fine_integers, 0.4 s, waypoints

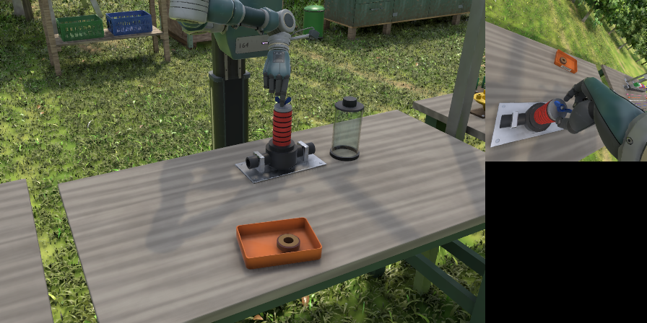R 387 -10 224, 0 0 -100, 89 -45 0, 24, tips 15 20 125, 16 73 126, 6 45 69, -10 42 61, -22 41 55. Base. Camera 1605 -613 738, -82 32 -47, 37 93 -1
38663,-1048,22383,-26757,-16414,-41,2372,1535,1993,12457,1570,7266,12574,626,4464,6851,-1003,4215,6087,-2191,4070,5532,0,0,0

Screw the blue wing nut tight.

37348,-861,22792,-26764,-16424,-44,3148,1457,1445,12449,1492,7832,12564,626,4364,7350,-1004,4216,6334,-2170,4077,5667,-57,-47,0
